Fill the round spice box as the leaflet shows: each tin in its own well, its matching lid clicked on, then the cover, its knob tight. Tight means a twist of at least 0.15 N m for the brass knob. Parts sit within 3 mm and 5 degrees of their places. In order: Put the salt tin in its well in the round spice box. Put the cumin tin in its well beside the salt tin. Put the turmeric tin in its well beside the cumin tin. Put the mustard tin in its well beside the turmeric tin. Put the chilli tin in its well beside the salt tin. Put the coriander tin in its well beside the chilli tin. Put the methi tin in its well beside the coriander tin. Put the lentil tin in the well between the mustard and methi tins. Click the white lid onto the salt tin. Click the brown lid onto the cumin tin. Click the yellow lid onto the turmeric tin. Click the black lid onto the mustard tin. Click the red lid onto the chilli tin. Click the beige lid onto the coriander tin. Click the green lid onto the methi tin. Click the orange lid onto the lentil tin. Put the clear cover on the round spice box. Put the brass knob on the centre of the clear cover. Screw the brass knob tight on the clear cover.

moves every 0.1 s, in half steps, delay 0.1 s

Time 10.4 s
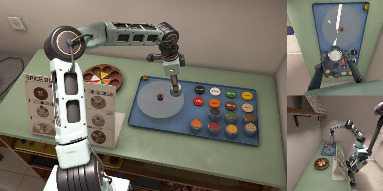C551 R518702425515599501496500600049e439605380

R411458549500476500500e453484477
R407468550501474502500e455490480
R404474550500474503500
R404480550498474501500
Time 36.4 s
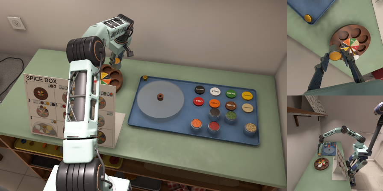C551 R447722487473594520439500420048e447624393

R442526540e482556522
R466526522501498502500e491544515
R488516510
hold
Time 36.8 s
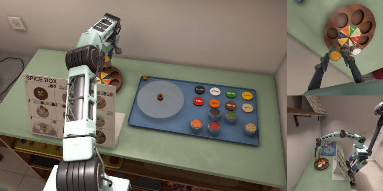C551 R435727495473594520441500419048e442637398

hold
hold
hold
R499518498
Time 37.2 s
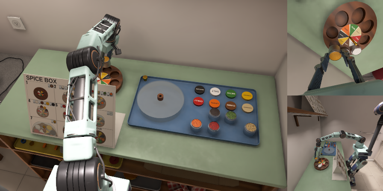C551 R434728496472594520441500419048e442638398

R496538498
R497548500
R498542501
R500536500
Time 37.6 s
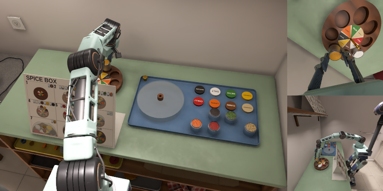C551 R433734496472594520442500419048e442642399

R500528500
R500516500
hold
hold
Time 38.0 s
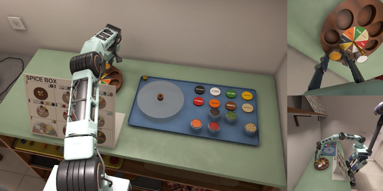C551 R433741496472594520441500419048e442645400

R500500500502500499511
hold
R500500500500500500500
hold
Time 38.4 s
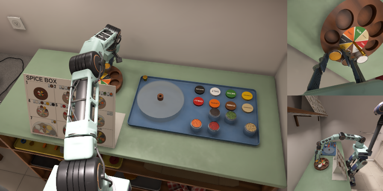C551 R433741496473594520441501419060e442645400

R500490500
R500470500
R515452490500502500500
R545444473497504497500
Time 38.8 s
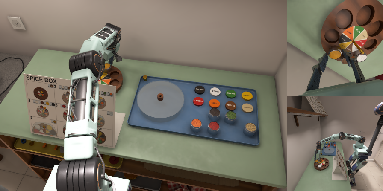C551 R433738496473594520441500419060e442643399

R572448459496508495500
R588462449496508495500
R591476444495508497500
R595482443495508497500e525452477
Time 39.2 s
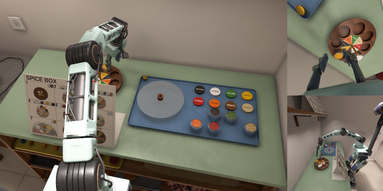C551 R444729489476595520438501422060e446628395

R594486444496508495500e524460478
R597488444496508495500e528466480
R595490443495508497500
R595492443495510497500
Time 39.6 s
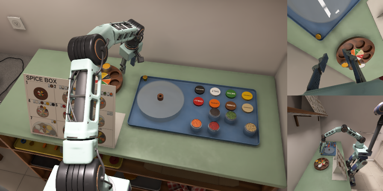C551 R467724475480596520433501426060e452618389

R594494444495510497500
R595496443493508495500
R595496443495508497500
R594498444495508497500e531492488
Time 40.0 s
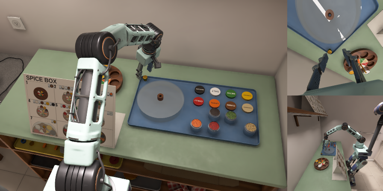C551 R488723463484597517428500431060e460613385

R594498444496508495500e531496490
R592500445496508495500e535498489
R598500443496510495500e540500488
R595504443495510497500e541504490
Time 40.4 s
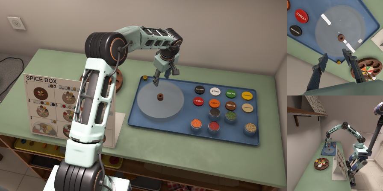C551 R509723451487598516424500436060e467611382

R594506444495508497500e542510491
R595504443495508497500e542512491
R594506444495508497500
R595508443495508497500
